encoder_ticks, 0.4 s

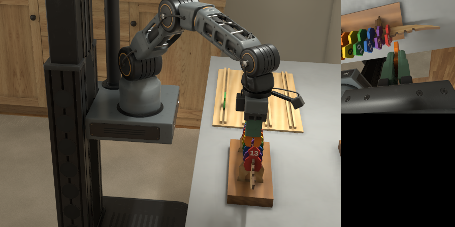R joints 52 39 61 0 80 -50, 408 -443 218, 1 0 -100, -3 -100 0, 6. Torso joints 397. Base. Camera 299 -1675 888, -7 89 -46, 100 9 2
2639,2488,2743,2051,2956,1477,6,397,0,0,2048

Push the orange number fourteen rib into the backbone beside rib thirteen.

2667,2443,2803,2057,2943,1449,0,397,0,0,2048
